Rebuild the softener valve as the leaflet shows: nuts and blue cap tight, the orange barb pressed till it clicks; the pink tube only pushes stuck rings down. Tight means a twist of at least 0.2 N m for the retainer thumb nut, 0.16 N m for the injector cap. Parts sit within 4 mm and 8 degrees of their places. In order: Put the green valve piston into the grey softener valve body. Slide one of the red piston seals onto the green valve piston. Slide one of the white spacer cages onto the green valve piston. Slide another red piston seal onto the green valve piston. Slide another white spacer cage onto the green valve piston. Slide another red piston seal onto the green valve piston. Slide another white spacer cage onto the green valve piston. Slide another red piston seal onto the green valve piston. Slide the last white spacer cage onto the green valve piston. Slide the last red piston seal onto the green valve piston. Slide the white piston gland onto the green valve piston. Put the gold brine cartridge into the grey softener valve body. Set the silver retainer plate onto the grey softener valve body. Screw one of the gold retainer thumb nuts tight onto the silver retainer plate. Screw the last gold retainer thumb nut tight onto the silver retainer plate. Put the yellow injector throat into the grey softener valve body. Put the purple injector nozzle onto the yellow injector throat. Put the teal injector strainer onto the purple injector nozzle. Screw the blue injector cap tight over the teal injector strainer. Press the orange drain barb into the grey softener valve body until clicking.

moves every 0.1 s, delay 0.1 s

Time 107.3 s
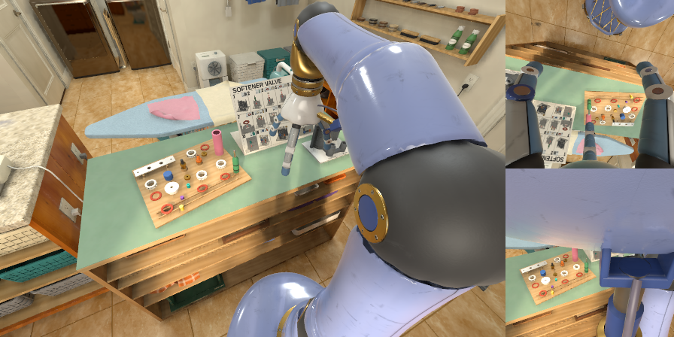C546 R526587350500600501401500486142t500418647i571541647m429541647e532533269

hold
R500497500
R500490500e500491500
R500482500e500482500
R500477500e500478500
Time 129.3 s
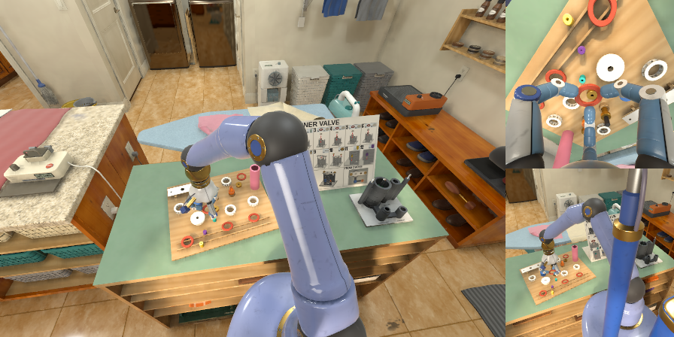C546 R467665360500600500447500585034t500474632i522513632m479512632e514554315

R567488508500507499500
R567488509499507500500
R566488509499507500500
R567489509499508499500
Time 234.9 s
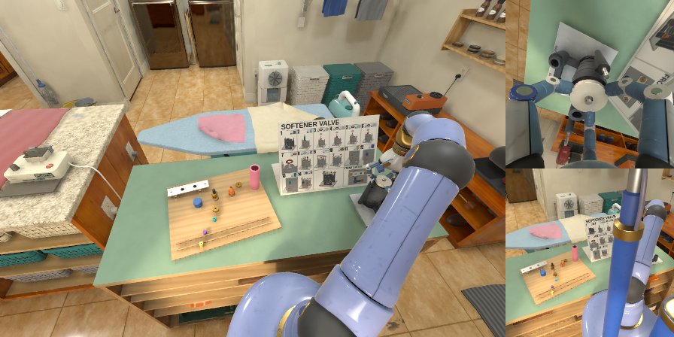C546 R621654380501600498496502600048t500466636i527516633m474515632e580569315

Rt500498503i501501501m499501501
Rt500498503i502501502m499501502
Rt500496504i502501503m498501503
Rt500495504i503502504m497501504
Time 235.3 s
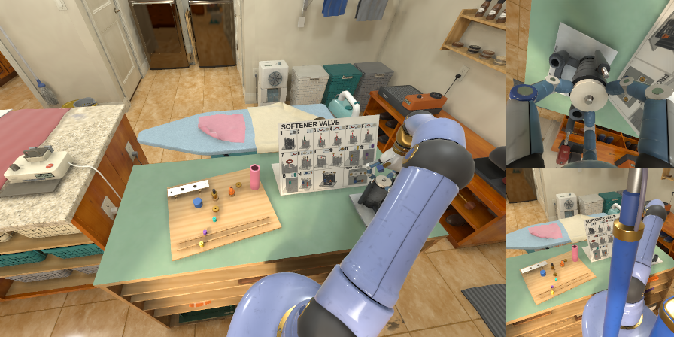C546 R621653380501600498496502600052t500465637i530517635m471517634e580569315

Rt500495503i502501502m498501502
Rt500497501i502501502m498501502
R500500500t500502498m499501501
Rt500502499m499501502
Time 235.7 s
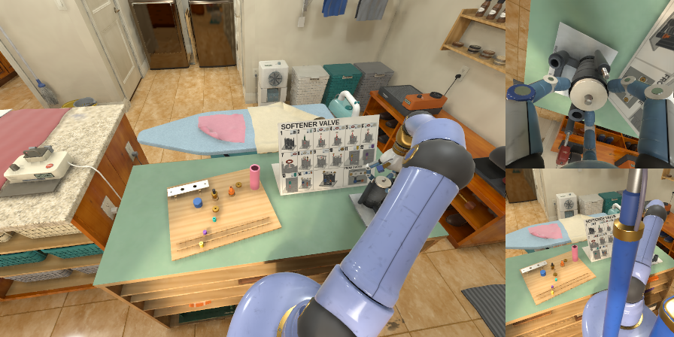C546 R621654380501600498496502600059t500460640i532519638m469517637e580569315

Rt500501500i500500501
R500494500
R499483500
R491478500t500501500
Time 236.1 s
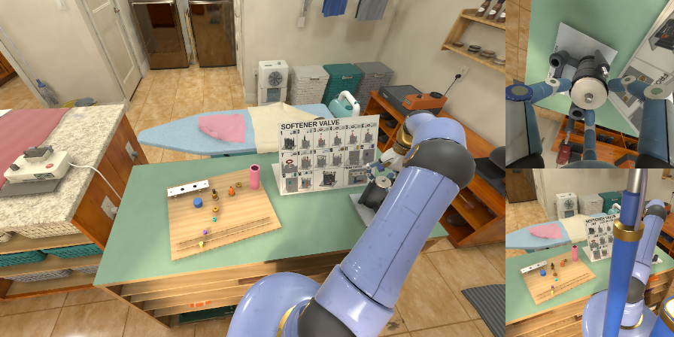C546 R621652380501600498496502600059t500462640i532519639m468518638e580569314

R478483501t500501499
R462491501
R448497502
R440500502
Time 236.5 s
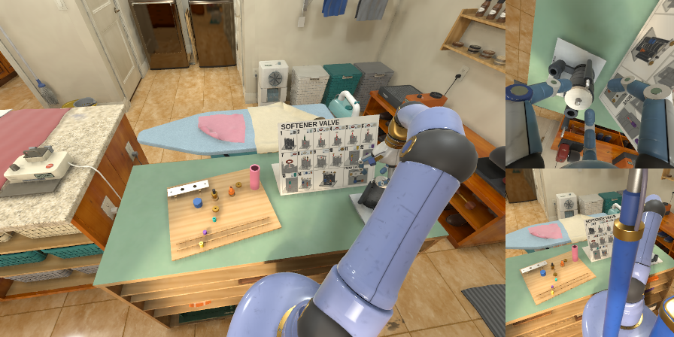C546 R606646381501600499496501600058t500463639i532519639m468518639e572560312

R436501502
R435502501
R435503501
R436503502
